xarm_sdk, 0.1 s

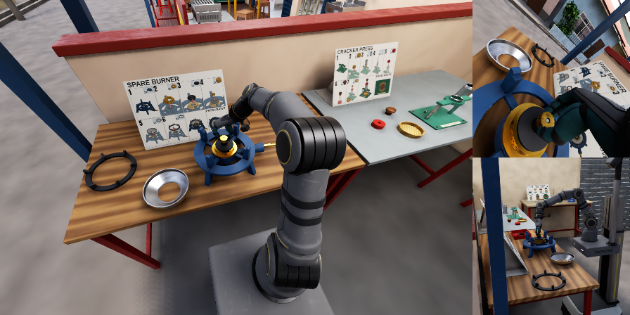R 517 48 962, -1 0 -100, 50 86 0, 22, tips 13 21 104, 18 56 105, 4 55 105. Base. Camera 13 138 1457, 62 -17 -77, -27 -96 0
arm.set_servo_cartesian([517.1, 48.3, 962.5, -179.7, -0.2, 149.7])
arm.set_gripper_position(235)
arm.move_thumb(12.6, 20.9, 104.0)
arm.move_index(17.9, 56.4, 104.8)
arm.move_middle(3.6, 55.2, 105.0)
base.move(0.0, 0.0, 0.0)

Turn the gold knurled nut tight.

arm.set_servo_cartesian([517.2, 46.8, 962.3, -179.8, 0.0, 114.7])
arm.set_gripper_position(80)
arm.move_thumb(14.0, 39.0, 98.5)
arm.move_index(17.0, 46.0, 101.7)
arm.move_middle(3.4, 50.1, 102.9)
base.move(-0.1, 0.1, 0.0)
